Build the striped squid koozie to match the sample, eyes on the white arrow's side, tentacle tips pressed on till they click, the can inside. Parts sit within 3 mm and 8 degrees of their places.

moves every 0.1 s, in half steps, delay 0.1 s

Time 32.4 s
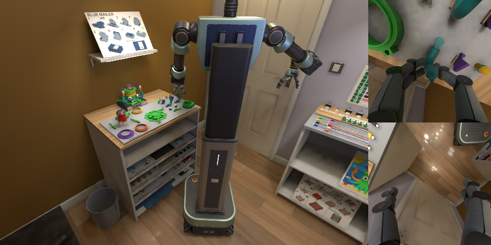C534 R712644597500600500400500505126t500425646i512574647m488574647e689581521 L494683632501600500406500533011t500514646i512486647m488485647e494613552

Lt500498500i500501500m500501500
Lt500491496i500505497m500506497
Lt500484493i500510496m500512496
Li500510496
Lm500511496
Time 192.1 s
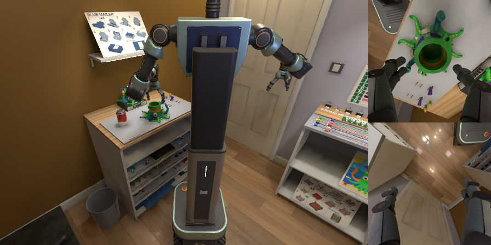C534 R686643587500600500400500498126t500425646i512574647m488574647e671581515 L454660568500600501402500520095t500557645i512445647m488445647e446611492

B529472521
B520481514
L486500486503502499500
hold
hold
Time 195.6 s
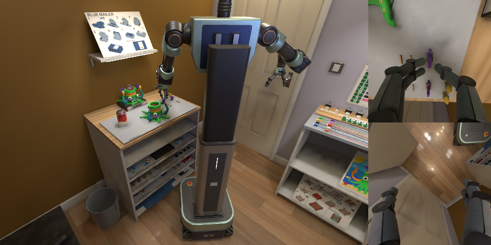C534 R692644607500600500400500493126t500425646i512574647m488574647e677581529 L460683619500600500429500570019t500519645i512483647m488483647e474609543

L499522497
L499510497502498501500
hold
L500500496500500500500
L499498497
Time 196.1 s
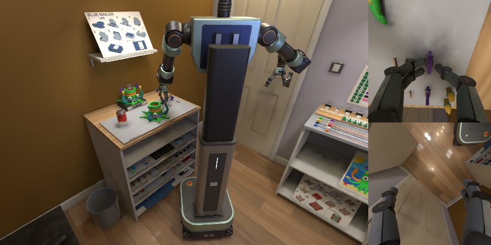C534 R692644607500600500400500493126t500425646i512574647m488574647e677581529 L460688619500600500428500570020t500519645i512482647m488482647e474609543

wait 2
Lt500496500i500504500m500504500
Lt500495500i500505500m500505500
Lt500495500i500505500m500505500
Lt500495500i500505500m500505500
Lt500495500i500505500m500505500
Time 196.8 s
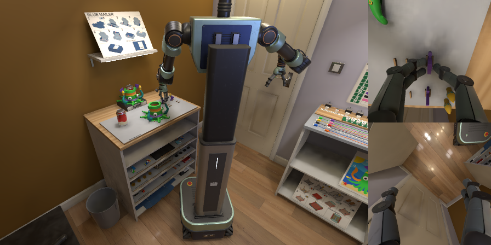C534 R692644607500600500400500493126t500425646i512574647m488574647e677581529 L460688619500600500428500570011t500515645i512487647m488487647e474608543

Lt500495500i500505500m500505500
Lt500499500i500505500m500505500
Lt500496498i500503498m500503498
Lt500490495i500508496m500507496
Lt500483491i500511494m500511494
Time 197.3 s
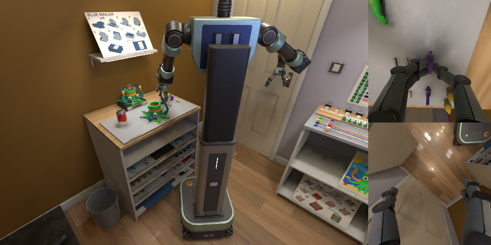C534 R692644607500600500400500493126t500425646i512574647m488574647e677581529 L460688619500600500428500570005t500512646i512490647m488490647e474608543

Lt500483492i500512495m500512495
Li500512495
hold
Lm500512495
hold
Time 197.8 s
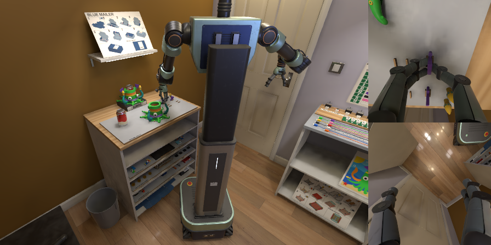C534 R692644607500600500400500493126t500425646i512574647m488574647e677581529 L460688619500600500428500570003t500510645i512491646m488490646e474608543

L496496499
L496490499
L499480497
L499460497
L499438497
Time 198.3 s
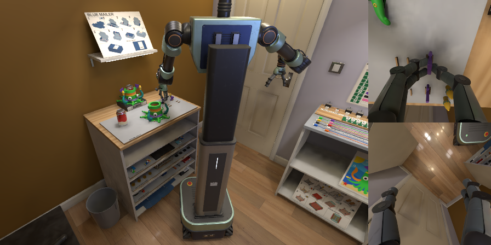C534 R692644607500600500400500493126t500425646i512574647m488574647e677581529 L460683619500600501428500570003t500510645i512491646m488490646e474609542

L499420497501500498500
L498410495504500495500
L497424480505500493500
L496446460506500490500
L494468429512498485500
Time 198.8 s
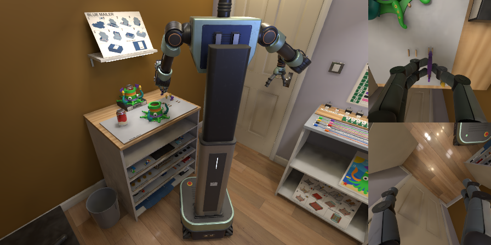C534 R692645608500600500400500493126t500425646i512574647m488574647e677581529 L460663615504600505428500570003t500510645i512491646m488490646e467611533

L494482401516498482500
L494484384516500481500
L493484381516500481500
L496486391514500482500
L499488409510500485500
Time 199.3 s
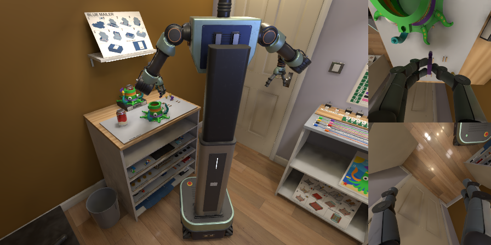C534 R692644607500600500400500493126t500425646i512574647m488574647e677581529 L459658587519596519428500569003t500510645i512491646m488490646e441603497

L500492434507500488500
L499496452505500493500
L499498470
L500502483501500496500
L500502489
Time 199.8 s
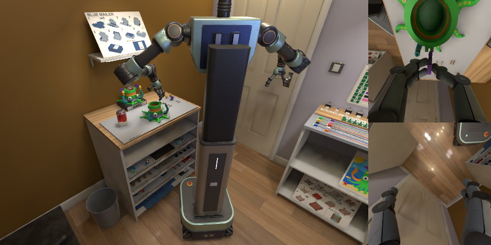C534 R692644607500600500400500493126t500425646i512574647m488574647e677581529 L460658576525594523428502569003t500510645i512491646m488490646e427585486

hold
hold
hold
L497502501498502499500
L497506501497502497500
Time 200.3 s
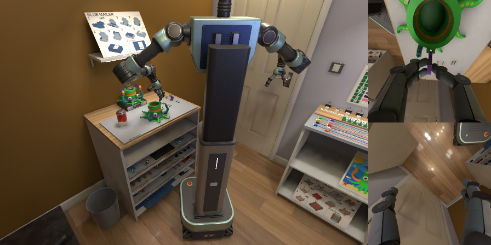C534 R692644607500600500400500493126t500425646i512574647m488574647e677581529 L460658575525594523428503570003t500510645i512491646m488490646e427585486

L498506499497502497500
L499504497
hold
L500502496t500485493i500513494
L499502497499500502500
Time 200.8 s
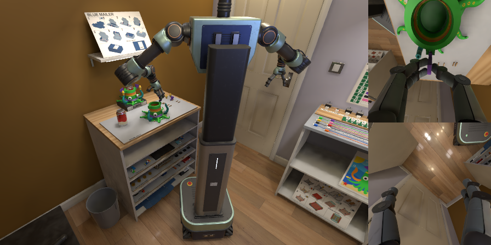C534 R692644607500600500400500493126t500425646i512574647m488574647e677581529 L460660575527594521429505570003t500510645i512491646m488490646e429587487

L500504500496500505500
L504504501492500510500
L506502502489500513500
L504500501492500510500
L500500500497500503500
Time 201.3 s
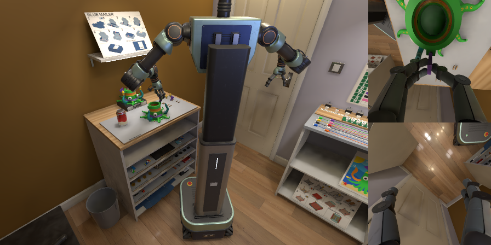C534 R692644607500600500400500493126t500425646i512574647m488574647e677581529 L460661576520597515429504570003t500510645i512491646m488490646e436597489

hold
hold
L500504500492500510500
L504508506482500519500
L510510508479500520500
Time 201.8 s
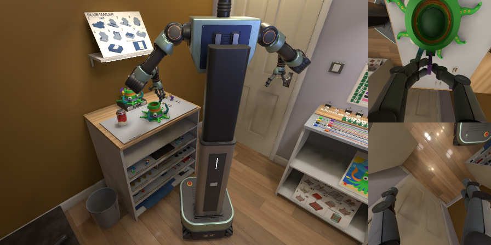C534 R691644607500600500400500493126t500425646i512574647m488574647e677581529 L460662576514599508428504570003t500510645i512491646m488490646e444604493

L510512508482500519500
L507510505486500514500
L504506501493500508500
L501506498496500505500
hold
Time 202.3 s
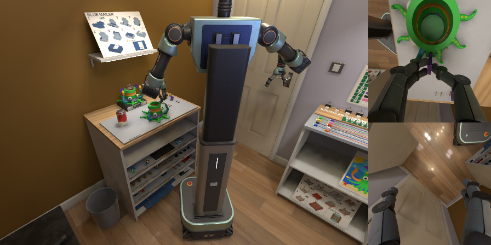C534 R692644608500600500400500493126t500425646i512574647m488574647e677581529 L462665578503600497428504569003t500510645i512491646m488490646e457613500

hold
L498500499
hold
hold
Lt500489495i500510496m500509496
